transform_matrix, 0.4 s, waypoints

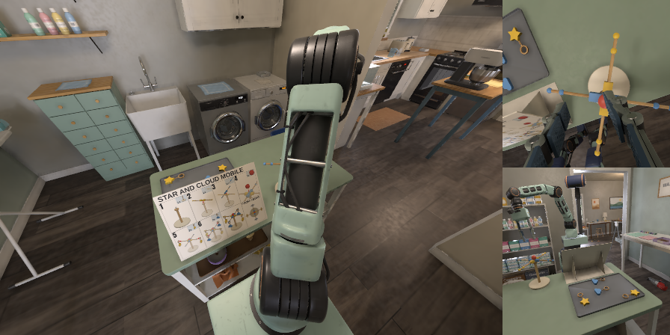R 464 -364 1207, 17 13 -98, -12 -98 -15, 50. Base. Head -27 44. Camera -7 98 1589, 64 -33 -70, -45 -89 0
matrix: 0.978 -0.123 0.168 0.464 -0.146 -0.980 0.133 -0.364 0.148 -0.155 -0.977 1.207; gripper: 0.050
base: 0.000 0.000 0.000
head: -0.470 0.769

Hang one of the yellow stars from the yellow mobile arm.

matrix: 0.881 0.302 0.364 0.515 0.184 -0.928 0.324 -0.229 0.436 -0.219 -0.873 1.209; gripper: 0.054
